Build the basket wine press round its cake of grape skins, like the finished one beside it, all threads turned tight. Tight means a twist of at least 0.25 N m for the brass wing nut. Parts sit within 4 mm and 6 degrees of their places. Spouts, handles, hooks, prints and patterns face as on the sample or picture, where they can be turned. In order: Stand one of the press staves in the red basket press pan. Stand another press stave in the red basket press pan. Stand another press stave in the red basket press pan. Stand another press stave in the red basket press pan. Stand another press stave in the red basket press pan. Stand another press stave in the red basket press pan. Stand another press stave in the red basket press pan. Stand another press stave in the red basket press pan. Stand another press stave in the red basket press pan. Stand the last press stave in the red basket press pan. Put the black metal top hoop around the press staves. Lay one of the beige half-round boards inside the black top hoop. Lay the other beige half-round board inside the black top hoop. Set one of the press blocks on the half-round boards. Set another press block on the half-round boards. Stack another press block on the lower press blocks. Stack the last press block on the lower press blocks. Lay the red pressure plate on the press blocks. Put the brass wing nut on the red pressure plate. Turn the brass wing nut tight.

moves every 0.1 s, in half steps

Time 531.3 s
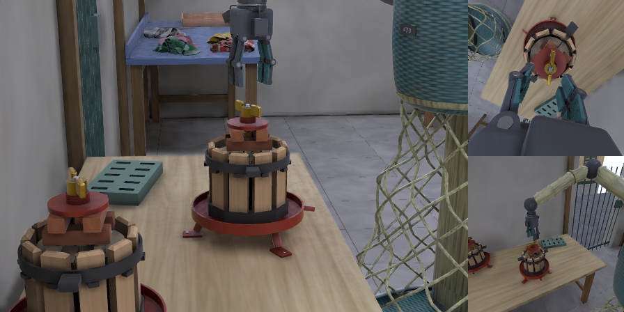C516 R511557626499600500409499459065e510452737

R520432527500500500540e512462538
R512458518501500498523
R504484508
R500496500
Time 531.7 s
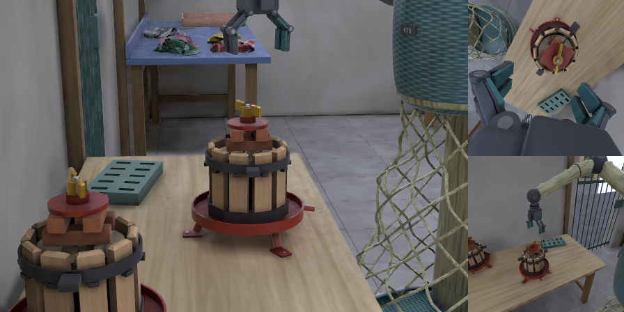C516 R514546630499600500409500459112e512446743

hold
hold
hold
hold
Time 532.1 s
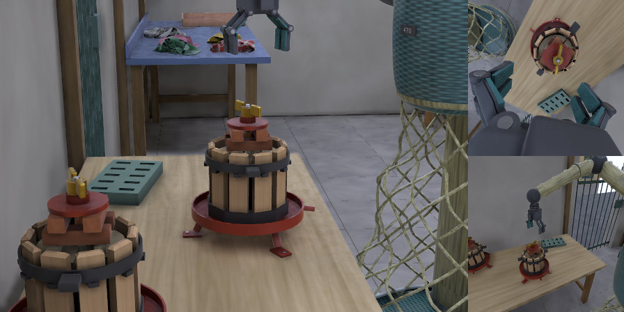C516 R514546630500600500409500459112e511446743

hold
hold
hold
hold
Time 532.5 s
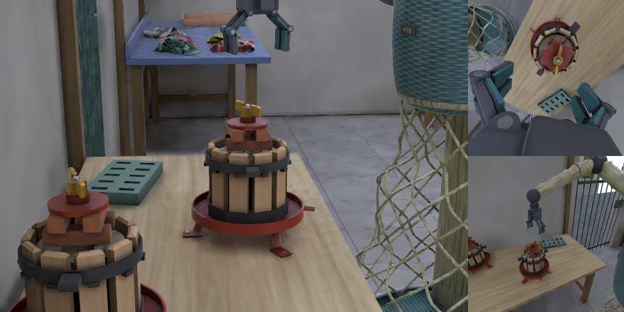C516 R514546630500600500409500459112e511446743

hold
hold
hold
hold
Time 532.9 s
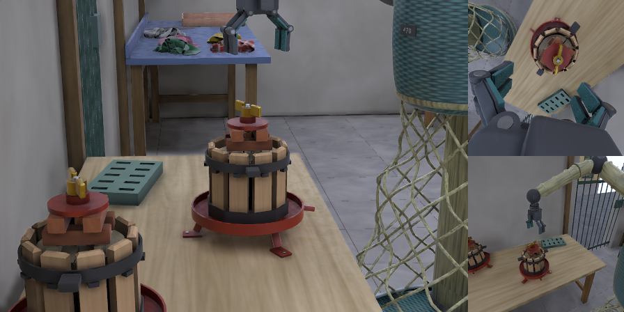C516 R514546630500600500409500459112e511446743

done
